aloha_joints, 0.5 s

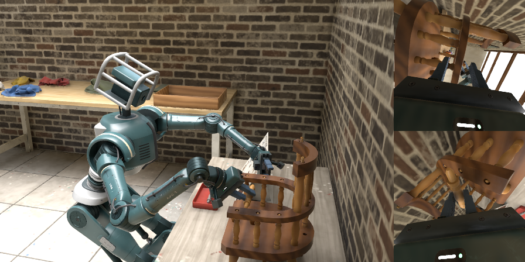R joints 56 52 -16 84 80 -78 -86, 604 -361 383, 69 46 -56, -65 6 -76, 21. L joints 92 15 -113 55 37 40 -28, 657 -62 324, 29 -96 0, 0 0 100, 50. Torso joints 191. Base. Camera 702 -1446 965, -23 92 -32, 97 24 0
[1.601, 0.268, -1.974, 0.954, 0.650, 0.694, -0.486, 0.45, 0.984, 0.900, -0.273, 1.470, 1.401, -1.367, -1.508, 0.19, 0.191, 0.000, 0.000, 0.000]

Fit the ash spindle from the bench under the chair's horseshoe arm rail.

[1.601, 0.268, -1.973, 0.955, 0.650, 0.694, -0.487, 0.45, 1.203, 0.692, -0.765, 1.433, 0.780, -1.237, -2.040, 0.00, 0.191, 0.000, 0.000, 0.000]
